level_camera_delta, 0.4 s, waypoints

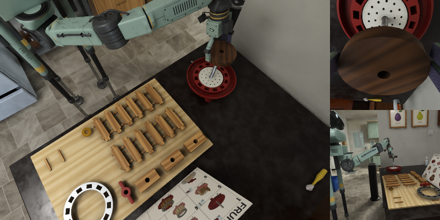R 219 573 521, 20 96 -19, 67 0 74, 116. Base. Camera 1551, 0 91 41, 100 0 0

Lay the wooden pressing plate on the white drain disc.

R500599500494500493491 B500500500
